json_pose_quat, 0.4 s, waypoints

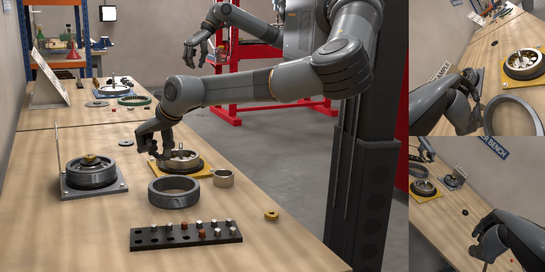R 356 -467 267, 0 -1 -100, 95 33 0, 17, tips 17 30 124, 25 63 125, 6 63 125, -13 40 67. L 542 147 111, 0 -1 -100, -69 73 -1, 1, tips 17 -32 108, 25 -56 109, 6 -44 67, -13 -42 60. Camera 574 1158 492, -15 -94 -30, -99 15 0
{"right": {"position": [0.356, -0.467, 0.267], "rotation": [0.003, 0.581, 0.814, -0.003], "gripper": 0.017, "thumb": [0.017, 0.030, 0.124], "index": [0.025, 0.063, 0.125], "middle": [0.006, 0.063, 0.125], "ring": [-0.013, 0.040, 0.067]}, "left": {"position": [0.542, 0.147, 0.111], "rotation": [0.001, 0.370, -0.929, 0.003], "gripper": 0.001, "thumb": [0.017, -0.032, 0.108], "index": [0.025, -0.056, 0.109], "middle": [0.006, -0.044, 0.067], "ring": [-0.013, -0.042, 0.060]}}

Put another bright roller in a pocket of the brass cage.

{"right": {"position": [0.357, -0.467, 0.267], "thumb": [0.018, 0.030, 0.124]}, "left": {"position": [0.511, 0.047, 0.107], "rotation": [0.002, 0.360, -0.933, 0.005], "gripper": 0.000, "thumb": [0.018, -0.036, 0.107], "index": [0.025, -0.053, 0.107], "ring": [-0.013, -0.041, 0.060]}}
